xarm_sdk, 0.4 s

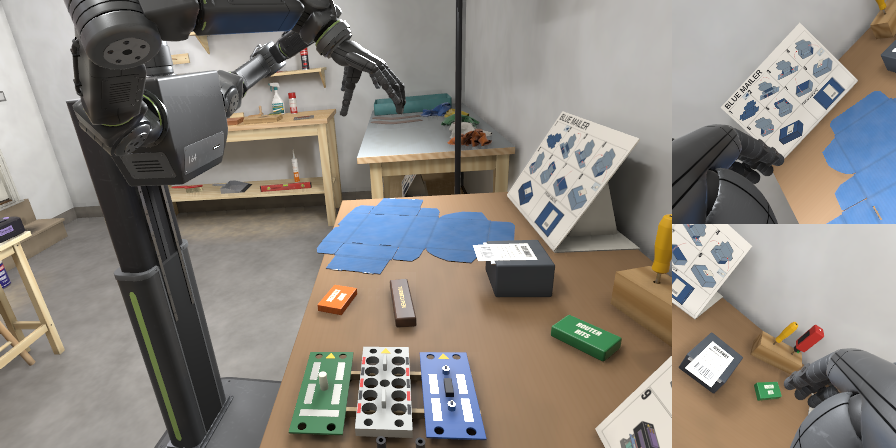R 561 -164 1261, 0 0 -100, 100 0 0, 81, tips 13 -10 103, 18 89 104, 3 90 105, -11 90 102, -24 88 86. L 460 332 1262, 0 0 -100, -100 0 0, 81, tips 13 10 103, 18 -89 104, 3 -90 105, -11 -90 102, -24 -88 86. Base. Camera 673 -924 1360, -23 90 -38, 97 21 -10
right.set_servo_cartesian([561.1, -164.0, 1261.1, -179.9, 0.0, 89.9])
right.set_gripper_position(850)
right.move_thumb(12.5, -10.3, 103.3)
right.move_index(17.7, 89.0, 104.3)
right.move_middle(3.3, 89.6, 105.3)
right.move_ring(-10.6, 89.9, 102.2)
right.move_little(-23.7, 87.8, 85.8)
left.set_servo_cartesian([460.4, 332.4, 1261.6, 179.9, 0.0, -90.0])
left.set_gripper_position(850)
left.move_thumb(12.6, 10.4, 103.3)
left.move_index(17.7, -89.1, 104.2)
left.move_middle(3.4, -89.6, 105.2)
left.move_ring(-10.5, -90.1, 102.1)
left.move_little(-23.7, -87.9, 85.7)
base.move(0.0, 0.0, 0.0)

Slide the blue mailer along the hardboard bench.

right.set_servo_cartesian([561.1, -161.1, 1261.8, -179.9, 0.1, 89.9])
left.set_servo_cartesian([460.4, 335.2, 1261.0, 179.9, -0.1, -90.0])
base.move(-16.0, 107.2, 2.2)
